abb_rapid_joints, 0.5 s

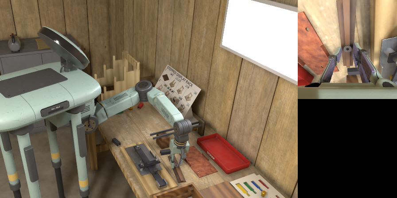R joints 10 106 93 101 77 92 15, 495 -415 36, 8 12 -99, -82 57 0, 32. Torso joints 609. Base. Camera -455 -1123 1051, 63 61 -48, 71 -70 4
MoveAbsJ [9.6,105.9,92.6,100.8,77.0,92.4,15.0], vmax, fine, tool0;
g_MoveTo 32.5;
Set_torso [608.9];
Set_base [0.0,0.0,0.0];

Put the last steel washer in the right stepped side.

MoveAbsJ [9.7,105.3,93.2,101.1,77.5,91.8,14.8], vmax, fine, tool0;
g_MoveTo 15.5;
Set_base [0.1,0.2,0.0];
